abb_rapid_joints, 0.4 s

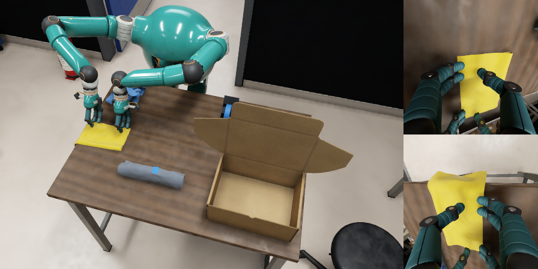R joints 133 82 -102 118 -95 66 65, 544 -233 27, 34 0 -94, -94 0 -34, 22, tips 0 -20 145, 12 19 146, -12 19 147. L joints 136 28 -92 86 -92 76 89, 539 -93 27, 34 1 -94, 94 -1 34, 23, tips 0 21 146, 12 -19 147, -12 -19 146. Torso joints 350. Base. Camera 1321 470 1184, -58 -15 -80, -25 97 1
T_ROB_R: MoveAbsJ [133.3,81.8,-102.2,117.6,-94.6,66.2,65.4], vmax, fine, tool0;
T_ROB_R: g_MoveTo 22.1;
T_ROB_R: Set_thumb [0.0,-20.0,145.1];
T_ROB_R: Set_index [11.5,19.3,146.4];
T_ROB_R: Set_middle [-11.5,19.1,146.7];
T_ROB_L: MoveAbsJ [135.9,27.7,-92.4,86.5,-91.6,76.0,88.7], vmax, fine, tool0;
T_ROB_L: g_MoveTo 22.8;
T_ROB_L: Set_thumb [0.0,20.5,145.6];
T_ROB_L: Set_index [11.5,-19.3,147.0];
T_ROB_L: Set_middle [-11.5,-19.4,146.5];
Set_torso [350.3];
Set_base [0.0,0.0,0.0];

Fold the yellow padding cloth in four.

T_ROB_R: MoveAbsJ [132.5,81.5,-102.4,117.4,-95.4,65.5,65.8], vmax, fine, tool0;
T_ROB_R: g_MoveTo 22.6;
T_ROB_R: Set_index [11.5,19.2,146.8];
T_ROB_R: Set_middle [-11.5,19.4,146.7];
T_ROB_L: MoveAbsJ [135.4,27.4,-92.7,86.3,-92.1,75.6,88.8], vmax, fine, tool0;
T_ROB_L: Set_thumb [0.0,20.3,145.6];
T_ROB_L: Set_index [11.5,-19.1,147.0];
T_ROB_L: Set_middle [-11.5,-19.3,146.4];
